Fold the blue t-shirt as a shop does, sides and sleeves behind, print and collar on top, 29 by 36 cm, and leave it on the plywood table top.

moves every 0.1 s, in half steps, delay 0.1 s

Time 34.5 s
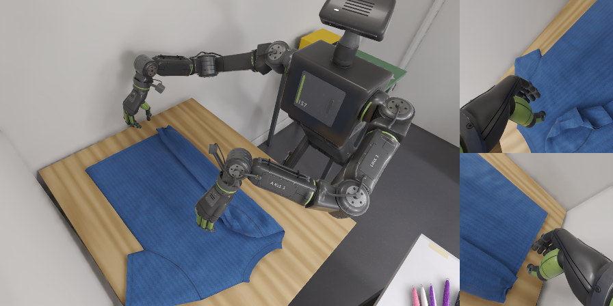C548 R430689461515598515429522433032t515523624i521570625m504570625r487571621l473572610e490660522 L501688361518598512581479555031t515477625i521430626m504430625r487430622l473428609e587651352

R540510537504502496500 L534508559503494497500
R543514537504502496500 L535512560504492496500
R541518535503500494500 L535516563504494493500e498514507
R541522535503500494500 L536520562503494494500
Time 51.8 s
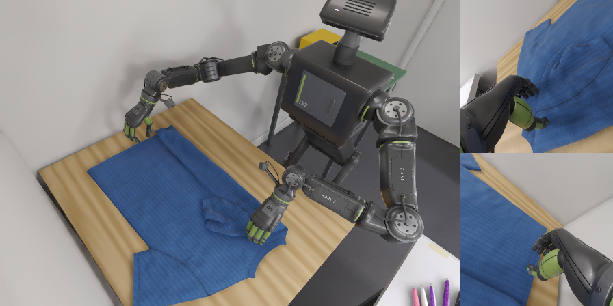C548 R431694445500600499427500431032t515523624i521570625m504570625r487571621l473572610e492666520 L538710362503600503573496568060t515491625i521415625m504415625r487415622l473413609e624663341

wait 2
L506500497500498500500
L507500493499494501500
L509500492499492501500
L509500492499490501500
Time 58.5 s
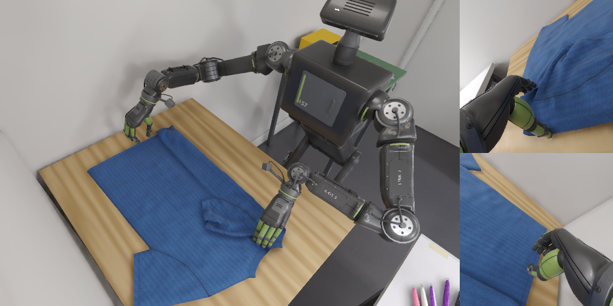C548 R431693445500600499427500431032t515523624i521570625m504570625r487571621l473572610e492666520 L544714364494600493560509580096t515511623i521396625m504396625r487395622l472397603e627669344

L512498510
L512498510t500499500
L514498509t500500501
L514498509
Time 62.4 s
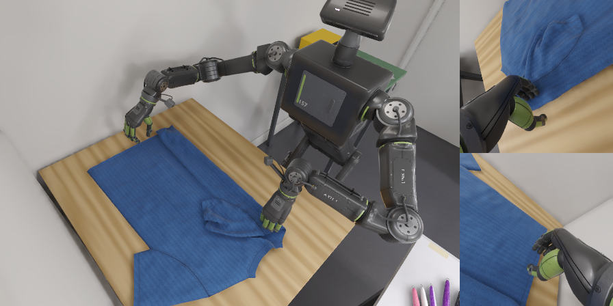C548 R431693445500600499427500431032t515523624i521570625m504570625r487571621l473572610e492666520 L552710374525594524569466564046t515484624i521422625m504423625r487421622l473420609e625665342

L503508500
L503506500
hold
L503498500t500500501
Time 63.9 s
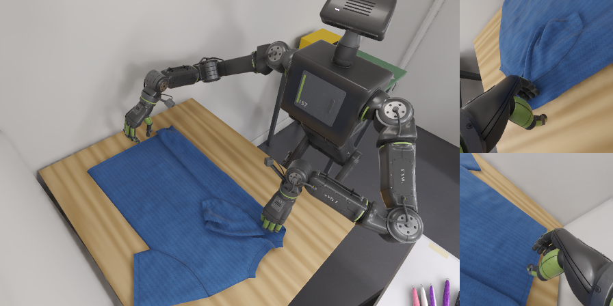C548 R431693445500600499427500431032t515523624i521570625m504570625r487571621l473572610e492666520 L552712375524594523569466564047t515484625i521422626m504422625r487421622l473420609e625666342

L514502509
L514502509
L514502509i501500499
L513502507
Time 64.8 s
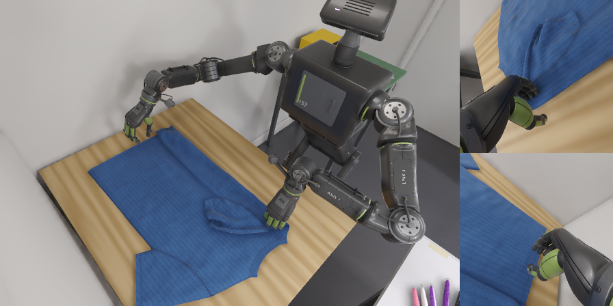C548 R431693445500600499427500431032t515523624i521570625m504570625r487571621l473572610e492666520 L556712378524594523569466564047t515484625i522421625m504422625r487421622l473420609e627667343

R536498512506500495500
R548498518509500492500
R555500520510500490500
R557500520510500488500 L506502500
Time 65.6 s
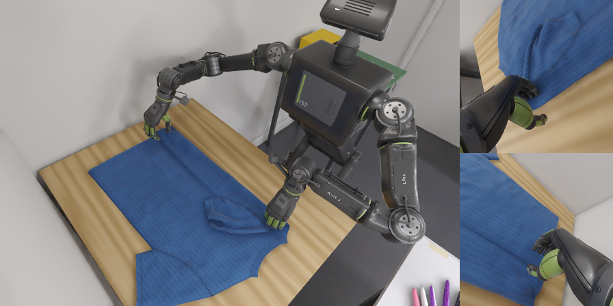C548 R448694451511599511428515432032t515523624i521570625m504570625r487571621l473572610e494663529 L556712378524594523569466564046t515484625i521422625m504423626r487421622l473420609e627667343

R553510519513500485500
R549512517512500486500 Lm500499500
R543516514512500486500 Li499501500
R536526512513500488500
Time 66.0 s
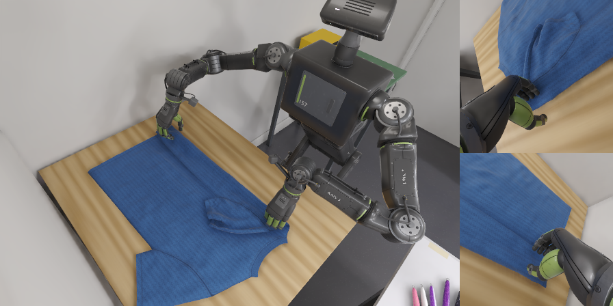C548 R462697457523595521431531435032t515523624i521570625m504570625r487571621l473572610e495662531 L556712378524594523569466564046t515484625i521422625m504423625r487421622l473420609e627667343

R531534509510500490500
R525536506509500492500
R518532505507500493500 Lm500499501
R511518503
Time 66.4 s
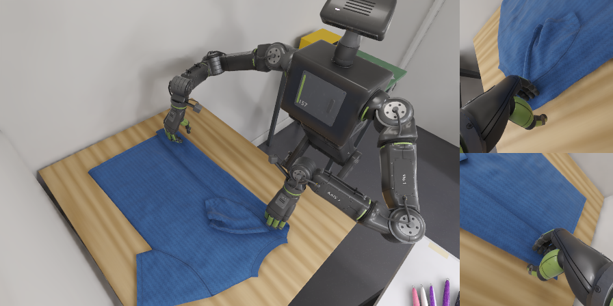C548 R469704459530591528434541438032t515523624i521570625m504570625r487571621l473572610e496664531 L556712378524594523569466564046t515484625i521423625m504423625r487421622l473420609e627667343

hold
R503496500500500500500
hold
Li501500500
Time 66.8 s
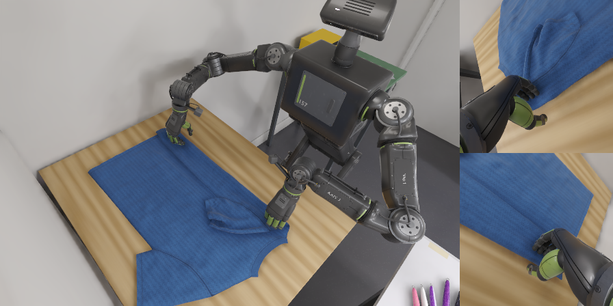C548 R470707460532590530434544439032t515523624i521570625m504570625r487571621l473572610e496665531 L556712378524594523569466564046t515484625i521423625m504423625r487421622l473420609e627667343

hold
R501500499
R501502499 Li500499500
R503506500
R501508501
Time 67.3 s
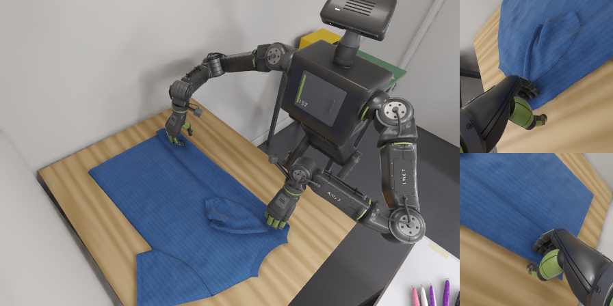C548 R470707459532590530434544439032t515523624i521570625m504570625r487571621l473572610e496665530 L556712378524594523569466564046t515484625i521423625m504423625r487421622l473420609e627667343

R501510501
R503510500 Lm499498500
R504510499
R503508500
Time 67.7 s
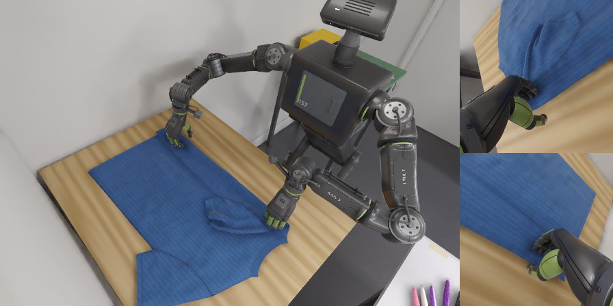C548 R470710460532590530434544439032t515523624i521570625m504570625r487571621l473572610e497666531 L556712378524594523569466564046t515484625i521422625m504422625r487421622l473420609e627667343

R501508499i500499500
R503506500 Lm500499500
R503496500 L503498500500500500500
hold
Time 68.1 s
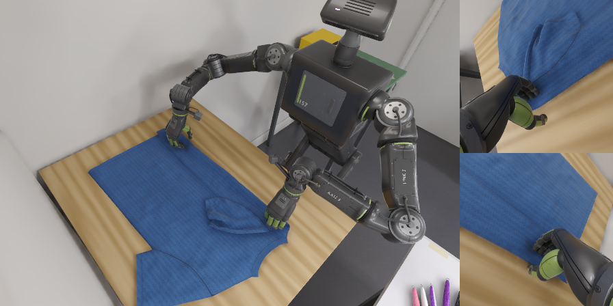C548 R469711459532590530434543438030t515523624i521568625m504569625r487570621l473572610e497666530 L556712378524594523569466564047t515484625i521422625m504422625r487421622l473420609e627667343

Ri499501500m500502501
hold
Ri500501500
Ri500501501
R503498503i500501501 L503500500i499500501m501500501
R507498504 L506500503
R510500507i500501500 L508500506501500499500
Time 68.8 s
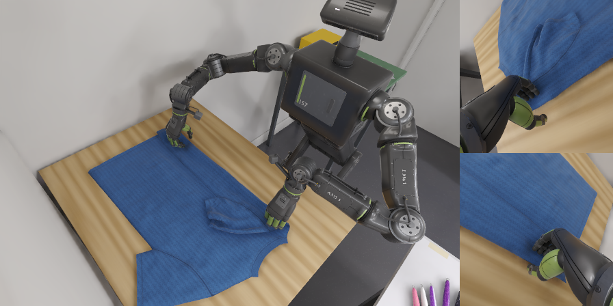C548 R470711459532590530434544438031t515523624i521570626m504570625r487570621l473572610e497666531 L556712378524594523569466564047t515484625i521422625m504422625r487421622l473420609e627667343

R512500510 L511502509
R514500512 L512502510
R515500513 L515502510503500497500i500501499m500500499
R515500513 L517502512
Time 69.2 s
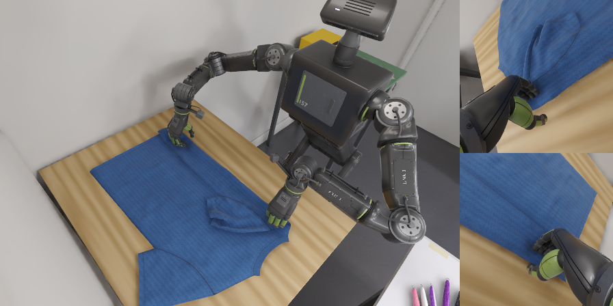C548 R471711461532590530434543438032t515523624i521570626m504570625r487570621l473572610e498665533 L557712379524594524569466564047t515484625i520422626m504422626r487421622l473420609e628667343

R517500515 L517500515
R518500516 L517500515503500497500i501501500
R519500518 L515502513m499500500
R519500518 L517500515503500497500
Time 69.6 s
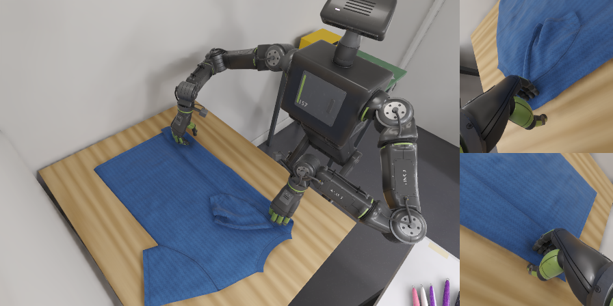C548 R474711464532590530434543438032t515523624i521570626m504570625r487570621l473572610e499662537 L560712382526593525568464564046t515484625i521422625m504422625r487421622l473420609e629667343

R519500518 L518500516502500496500
R521500519i501500499 L518500516502500496500
R521500519 L518500516503500497500m500500501
R521500519 L518502516503500497500i500499500
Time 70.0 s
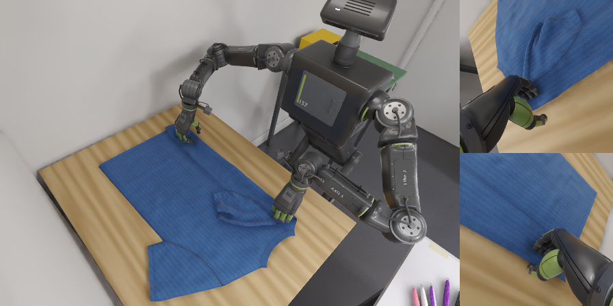C548 R478711467531590530434543438032t515523624i521570626m504570625r487570621l473572610e500658541 L563712384527593526567462564046t515484625i521423625m504422625r487421622l473420609e629668343

R521500519 L519500515503500497500
R521500519 L518500516i499499500
R519500518i500500501 L518502516503500497500
R519500518i499500501 L518500516504500496500
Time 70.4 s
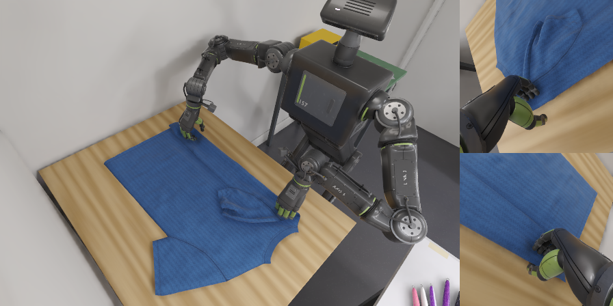C548 R482711471531590530434543438032t515523624i522570625m504570625r487570621l473572610e502651546 L567712388529592528567460563046t515484625i521423625m504423626r487421622l473420609e630669344

R519500518 L519500515m500499500
R519500518501502499500 L518502513503500497500
R516500517 L517502512
R516500517 L515500513503500497500i500499501
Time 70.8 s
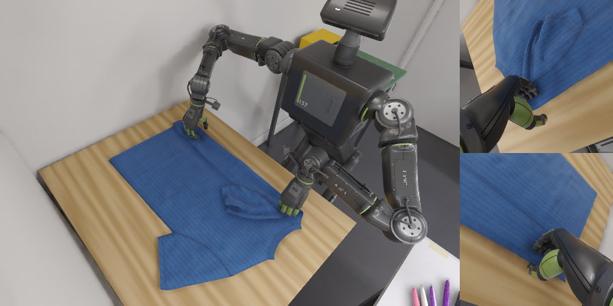C548 R485711475532590530434544439031t515523624i521570625m504570625r487570621l473572610e502641549 L570712391530591529566458562046t515484625i521423625m504422625r487421622l473420609e631670344

R515500516 L515500513
R515500513 L514502512502500496500m501500500
R512500513 L514502509
R512500513 L512500510503500497500
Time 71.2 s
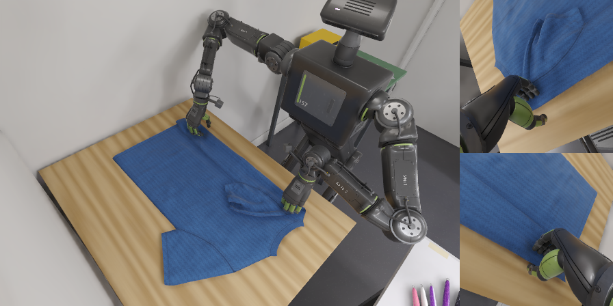C548 R488711477532590530434544439031t515523624i521570625m504570625r487570621l473572610e500627548 L572711393531590530566457562046t515484625i521422626m504422625r487421622l473420609e631670344

R511500512 L511502509i500499500
R508500509 L508502506
R505500506
hold
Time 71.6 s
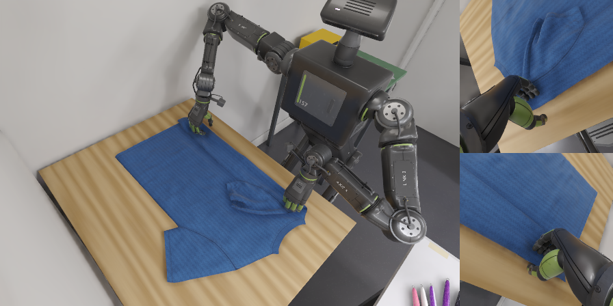C548 R490711479532590530435544438031t515523624i521570625m504570625r487570621l473572610e500620547 L574711395532589531565455561046t515484625i521423626m505422625r487421622l473420609e632671345

L504502502m499500500
R503500500500500500500
R503496500t500499500i500501500m500502500r500501500l500501500 L503496500t500495500i500505500m500505500r500505500l500505500
R501484501499500501500 L504486499i500506500m500505500e493486493
R500474500i501502500 L500476497500502500500t500494500m500505500r500505500l500505500e488474487
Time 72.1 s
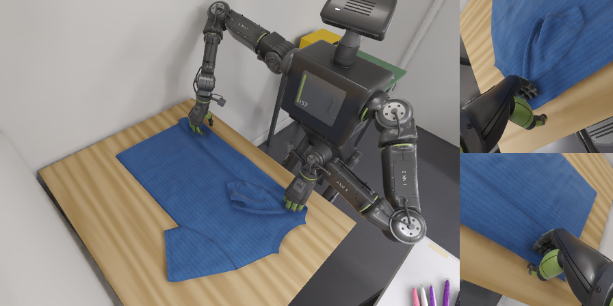C548 R491711480532590530435544438032t515523624i521570625m504570625r487571621l473572610e500619546 L574711395533589531565455561045t515483625i521423626m504423625r487422622l472421609e632671345

R496468496499502501500 L497468494499502501500t500493498i500504499r500507500l500507500e485466484
R493466493497502503500i500501500m500499500 L493466493497500503500t500498500i500501500m500502500r500502500l500502500e482460481
R492466494497500503500i500499500 L489468491e481458482
R490468493496500504500 L488470490497502503500
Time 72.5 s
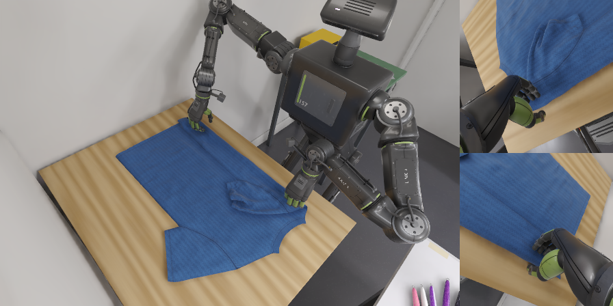C548 R490706479531590529434543438034t515523624i522572625m504572625r487571621l473573610e502611546 L574706395533590530566456561032t515476624i521430625m504428625r487429622l472428609e628664341

R482472490496498507500i500499500 L482474487497506506500t500501500
R475476488494498508500 L472476482496508507500
R462476483491498508500 L458478476494510508500
R450476479490498510500 L447478470493510510500
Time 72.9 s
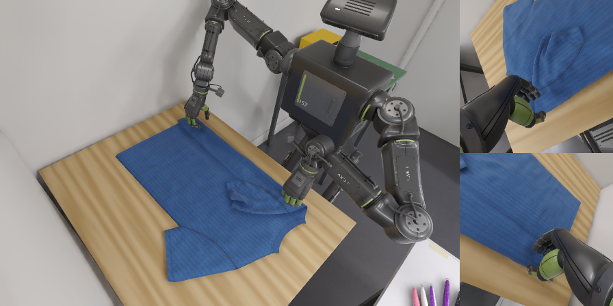C548 R486700477527593526433537436033t515523624i521571625m504571625r487571621l473573610e503607546 L569700391530592526569460560033t515477625i521429626m504429625r487428622l472427609e625659339

R437478474490496510500 L436478464491512511500
R430482472490496510500 L429480460491512511500
R426484471491498511500e483546500 L423484457491512511500
R426486471491498511500e480538491 L422486455491512511500
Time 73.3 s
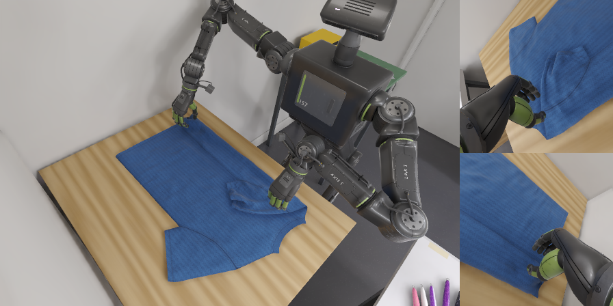C548 R472695472520596519432527432033t515523624i521571625m504571625r487571621l473573610e502613546 L555695384525595518577469556033t515478624i521429626m504429625r487428622l472427609e620656339

R429490471491496511500e478510477 L426490457493512513500
R434494471491496511500e477486467 L429494457494512511500
R439494470491496511500e476474460 L435496460494510511500
R443494471491498508500e477474458 L437498463494508511500e476506509
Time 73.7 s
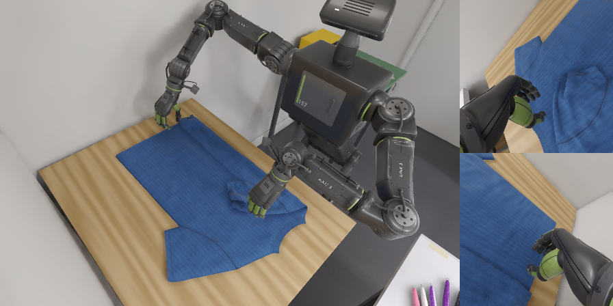C548 R455694465513598513432518429033t515523624i521571625m504571625r487571621l473573610e497616541 L537694374519597511584478550033t515478624i521429626m504429625r487428622l472427609e614654340

R444496473491498508500 L439500464495510510500
R447498476491498508500 L440502466495510510500
R451498477493498507500 L443500466495508510500
R454500477493498507500 L446502469497508508500
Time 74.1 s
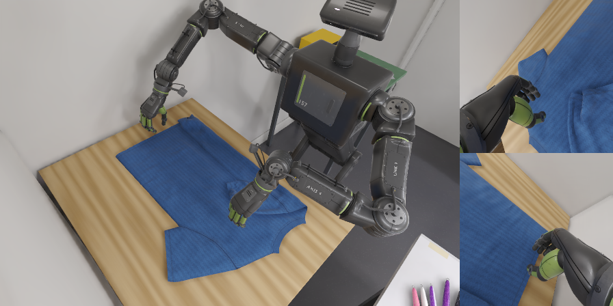C548 R443694459507599507432510427033t515523624i521571625m504571625r487571621l473573610e492611532 L523694366513599506589485544033t515478624i521429626m504429625r487428622l472427609e608654342

R457502478494498508500 L449502469497508508500
R461502479496498507500 L454502472497506508500
R465502481494498505500 L458504473496506507500
R469502485496498504500 L462504478497506506500
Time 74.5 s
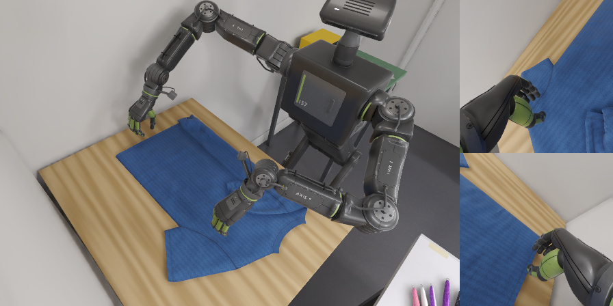C548 R432695454503600503433504426033t515523624i521571625m504571625r487571621l473573610e488612525 L511695359508600504592491539033t515478624i521429626m504429625r487428622l472427609e603654344

R474502486496498504500 L467504482497504506500
R481500488 L475502485497504506500
R492500494 L489500491
R501498499500500503500 L500498497
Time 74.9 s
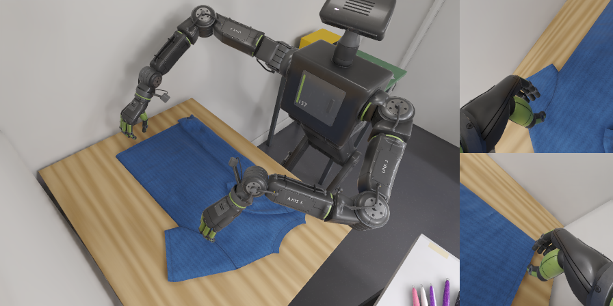C548 R426696451501600500434501425033t515523624i521571625m504571625r487571621l473573610e486614521 L503696355505600501593495536033t515478624i521429626m504429625r487428622l472427609e599655346

hold
hold
B502500497
B509500485
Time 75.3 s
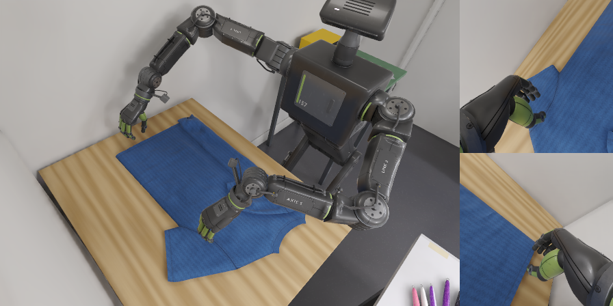C548 R426696450500600500434500425033t515523624i521571625m504571625r487571621l473573610e486614521 L502696354504600501593496535033t515478624i521429626m504429625r487428622l472427609e599655346

R501498499 L501500499 B519500470
B523500464
B519501471
B509501487
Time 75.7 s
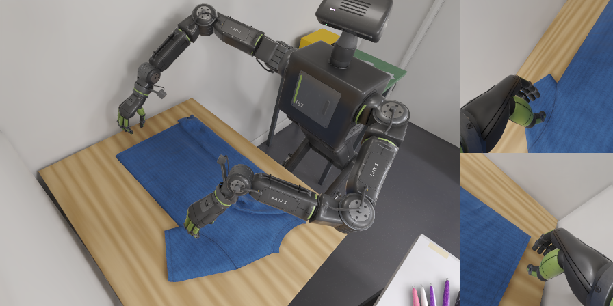C548 R421696459500600500429500430033t515523624i521571625m504571625r487571621l473573610e485615524 L490696358504600501596496529033t515478624i521429626m504429625r487428622l472427609e585655342

hold
hold
hold
hold
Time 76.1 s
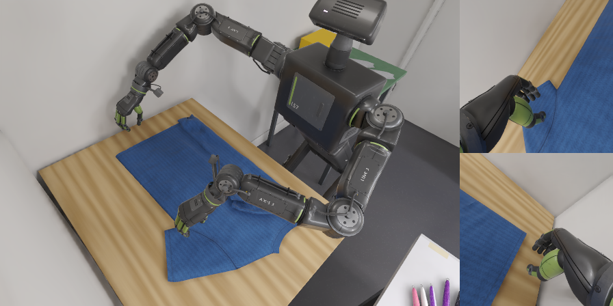C548 R419696462500600500427500431033t515523624i521571625m504571625r487571621l473573610e486614526 L487696358504600500596496526033t515478624i521429626m504429625r487428622l472427609e582655340

hold
hold
hold
hold
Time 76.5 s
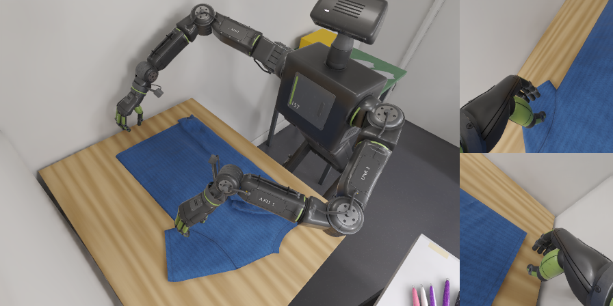C548 R419697461500600500427500431033t515523624i521571625m504571625r487571621l473573610e485614525 L486696358504600500596496526033t515478624i521429626m504429625r487428622l472427609e581655341

hold
R517498503 L499498487
R531498507501500499500 L492500471
R544496508503500497500 L490500463500502503500
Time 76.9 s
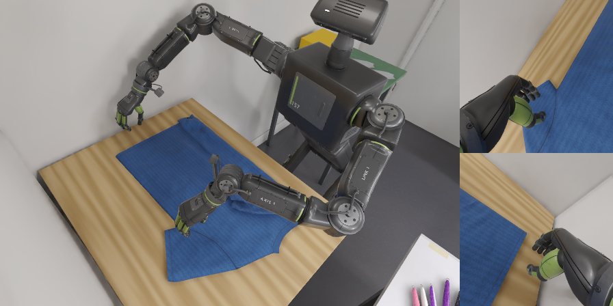C548 R419696462500600500427500431033t515523624i521571625m504571625r487571621l473573610e486614526 L486696358504600500596496526033t515478624i521429626m504429625r487428622l472427609e581655341

R551496510 L490500460
R556496513503500497500 L489502456498502504500
R560498515502500496500 L486504456498502504500
R565498513502500496500 L486508456498502504500
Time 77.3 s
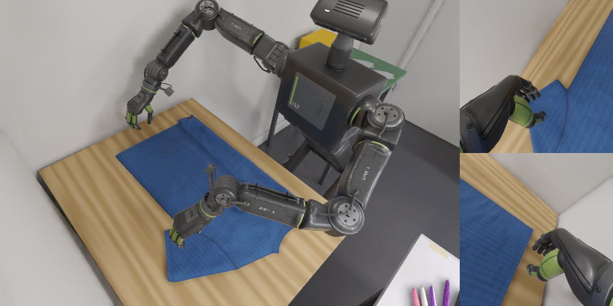C548 R430696464501600502427502431033t515523624i521571625m504571625r487571621l473573610e490611532 L483697349502600500597498525033t515478624i521429626m504429625r487428622l472427609e581654341

R568498513504500496500 L484510457500502506500
R569498515504500496500 L483512461
R567498516503500494500e530536549 L483514467500502503500
R565498516503500494500 L482514473498502504500
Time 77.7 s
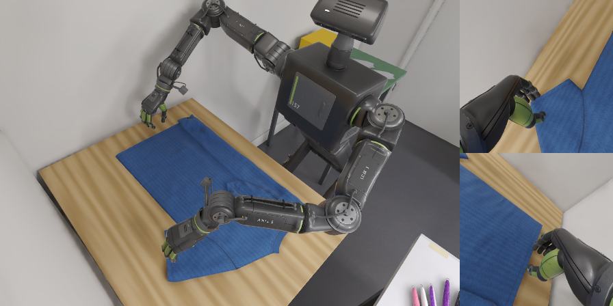C548 R444696467504600504427505432033t515523624i521571625m504571625r487571621l473573610e496613541 L479700339500600500597500524033t515478624i521429626m504429625r487428622l472427609e579655342

R562498513 L484516477498502504500
R556496510503500497500e522516523 L486524480
R551496510503500497500 L488528484
R542494513 L489528486
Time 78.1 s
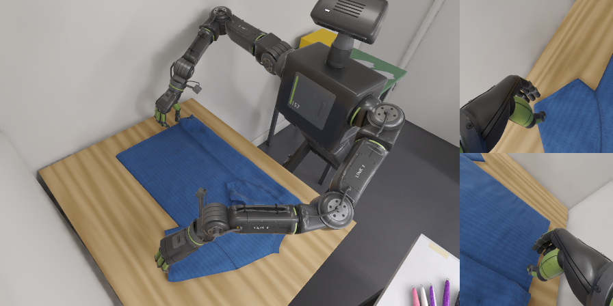C548 R456696470506600505427508432033t515523624i521571625m504571625r487571621l473573610e502623550 L474704334498600499597502522033t515478624i521429626m504429625r487428622l472427609e575655345

R538496511503500497500 L492524488
R524498508 L496514496
R511498503 L500504500
hold
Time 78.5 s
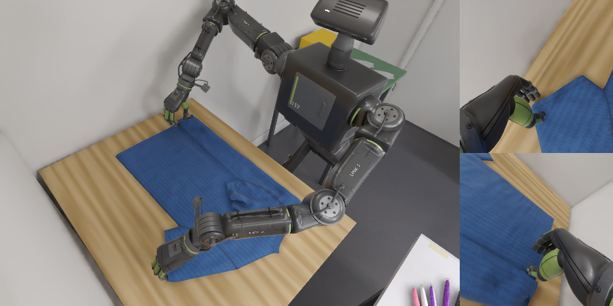C548 R463696472507599507427510432033t515523624i521571625m504571625r487571621l473573610e504614550 L472709332498600499597502523033t515478624i521429626m504429625r487428622l472427609e572657349

hold
hold
Re501526507
Re507544519
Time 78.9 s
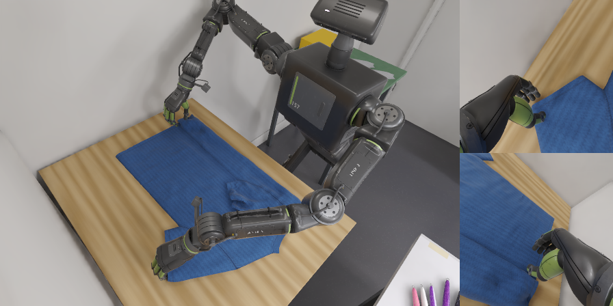C548 R464696472507599507427511432033t515523624i521571625m504571625r487571621l473573610e504614550 L472710332498600499597503523033t515478624i521429626m504429625r487428622l472427609e572657349

Re505544514
R503498500e504536510
Re503532506
Re503526506
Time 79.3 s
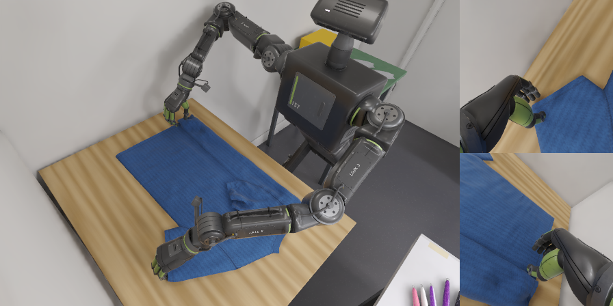C548 R464696472507599507427510432033t515523624i521571625m504571625r487571621l473573610e506621553 L472710332498600499597503523033t515478624i521429626m504429625r487428622l472427609e572657349

hold
Re500518503
hold
R501498499e499516501
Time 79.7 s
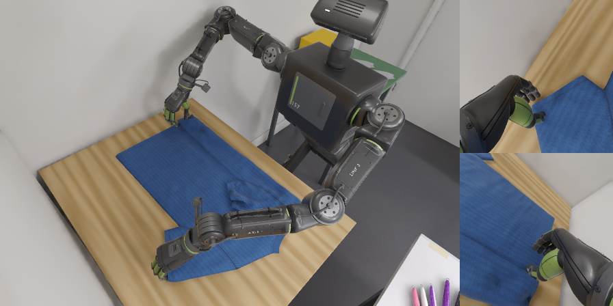C548 R464696472507599507427511432033t515523624i521571625m504571625r487571621l473573610e506626554 L472709332498600499597503523033t515478624i521429626m504429625r487428622l472427609e572657349

Re499516501
hold
Re500508503
hold
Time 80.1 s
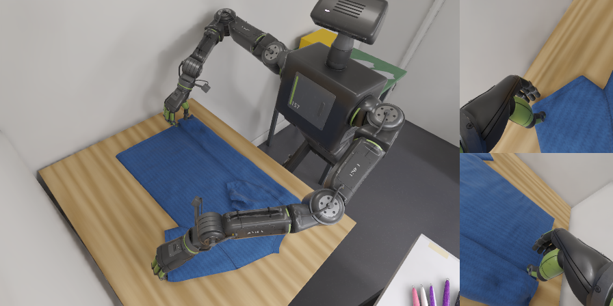C548 R464696472507599507427510432033t515523624i521571625m504571625r487571621l473573610e507628555 L472710332498600499597503523033t515478624i521429626m504429625r487428622l472427609e572657349

Re501512501 Le500500503
hold
hold
Re500510500 Le497498503
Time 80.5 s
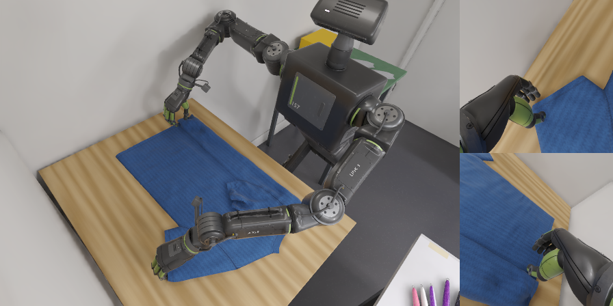C548 R464696472507599507427510432033t515523624i521571625m504571625r487571621l473573610e507630555 L472709332497600499597503523033t515478624i521429626m504429625r487428622l472427609e572657349

hold
hold
R504498499499500499500e500510500 Le499498501
Re501510501
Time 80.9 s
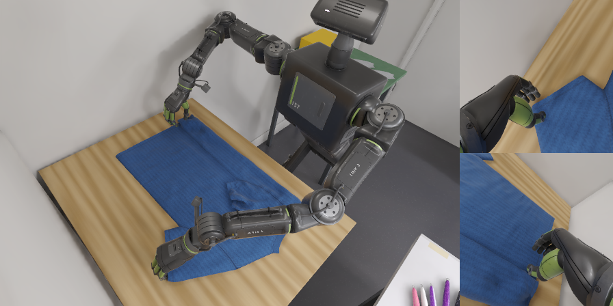C548 R464696472507599508428510432033t515523624i521571625m504571625r487571621l473573610e507631555 L472710332498600499597503523033t515478624i521429626m504429625r487428622l472427609e572657349

hold
hold
R503498500e500510500 Le500500503
Re501510499
